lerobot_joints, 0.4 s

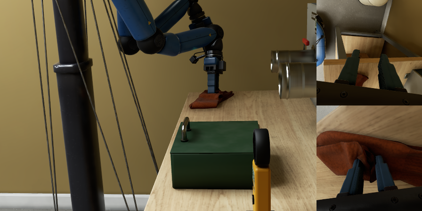R joints -49 23 71 -13 -111 61, 395 76 35, -3 -37 -93, 25 90 -37, 26. L joints 30 -10 136 11 -108 -115, 377 340 167, 35 0 -94, 94 0 35, 36. Torso joints 816. Base. Camera 469 -1682 453, -16 95 -25, 99 15 -6
{"right_j1.pos": -49.4, "right_j2.pos": 22.7, "right_j3.pos": 70.9, "right_j4.pos": -13.4, "right_j5.pos": -111.0, "right_j6.pos": 61.0, "right_grip.pos": 27, "left_j1.pos": 29.8, "left_j2.pos": -9.9, "left_j3.pos": 136.4, "left_j4.pos": 10.7, "left_j5.pos": -108.3, "left_j6.pos": -114.9, "left_grip.pos": 39, "t1.pos": 816.4, "forward.pos": 0.0, "left.pos": 0.0, "turn_left.pos": 0.0}

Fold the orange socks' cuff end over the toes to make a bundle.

{"right_j1.pos": -47.9, "right_j2.pos": 24.9, "right_j3.pos": 76.4, "right_j4.pos": -6.4, "right_j5.pos": -107.8, "right_j6.pos": 69.1, "right_grip.pos": 51, "left_j1.pos": 29.8, "left_j2.pos": -9.7, "left_j3.pos": 136.1, "left_j4.pos": 10.7, "left_j5.pos": -108.3, "left_j6.pos": -114.9, "left_grip.pos": 39, "t1.pos": 816.4, "forward.pos": 0.0, "left.pos": 0.0, "turn_left.pos": 0.0}
